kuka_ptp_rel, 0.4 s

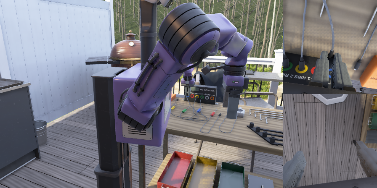R joints 151 33 61 119 -14 -94 96, 349 -80 299, 0 0 -100, 0 100 0, 94. L joints 87 122 84 84 -70 -87 69, 194 776 90, 4 20 -98, -98 19 -1, 11. Torso joints 769. Base. Camera 219 -807 563, -23 93 -29, 97 24 -1

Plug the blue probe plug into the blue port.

R: PTP_REL {A1 0.14, A2 0.25, A3 -0.01, A4 0.26, A5 -0.02, A6 0.01, A7 0.04}
L: PTP_REL {A1 1.66, A2 -3.86, A3 -4.36, A4 -8.12, A5 0.31, A6 4.27, A7 -6.24}
L: GRIP(0.0)
